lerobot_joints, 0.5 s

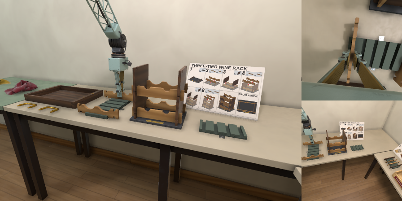R joints -1 64 72 0 44 91, 994 18 57, 0 0 -100, -100 -1 0, 11. Torso joints 235. Base. Camera 80 -531 377, 89 32 -33, 34 -94 1
{"j1.pos": -1.1, "j2.pos": 64.3, "j3.pos": 71.9, "j4.pos": -0.1, "j5.pos": 43.6, "j6.pos": 90.5, "grip.pos": 6, "t1.pos": 234.9, "forward.pos": 0.0, "left.pos": 0.0, "turn_left.pos": 0.0}

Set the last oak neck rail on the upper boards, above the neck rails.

{"j1.pos": -0.9, "j2.pos": 58.0, "j3.pos": 72.5, "j4.pos": -0.1, "j5.pos": 49.5, "j6.pos": 90.2, "grip.pos": 0, "t1.pos": 235.0, "forward.pos": 0.1, "left.pos": 0.1, "turn_left.pos": 0.0}
